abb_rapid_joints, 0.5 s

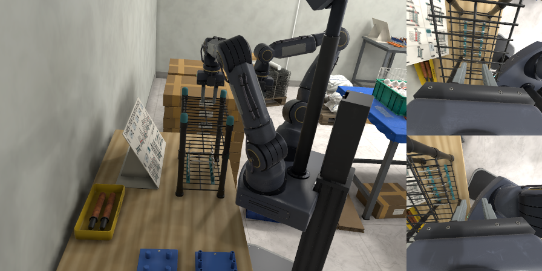R joints -31 -11 5 125 -15 78 100, 235 -145 375, 0 0 -100, -86 -52 0, 36. L joints -26 28 20 88 -24 81 -7, 397 -4 393, 0 0 -100, -86 -52 0, 36. Torso joints 531. Base. Camera -199 1197 910, 40 -80 -45, -87 -48 8
T_ROB_R: MoveAbsJ [-31.4,-10.9,5.5,125.4,-15.2,78.2,100.3], vmax, fine, tool0;
T_ROB_R: g_MoveTo 35.8;
T_ROB_L: MoveAbsJ [-25.9,28.1,19.9,88.3,-24.0,80.7,-7.0], vmax, fine, tool0;
T_ROB_L: g_MoveTo 35.8;
Set_torso [531.3];
Set_base [0.0,0.0,0.0];

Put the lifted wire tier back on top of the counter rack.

T_ROB_R: MoveAbsJ [-31.3,-10.8,5.5,125.3,-15.2,78.2,100.3], vmax, fine, tool0;
T_ROB_L: MoveAbsJ [-26.6,15.6,22.1,90.9,-19.2,90.3,-7.5], vmax, fine, tool0;
T_ROB_L: g_MoveTo 59.8;
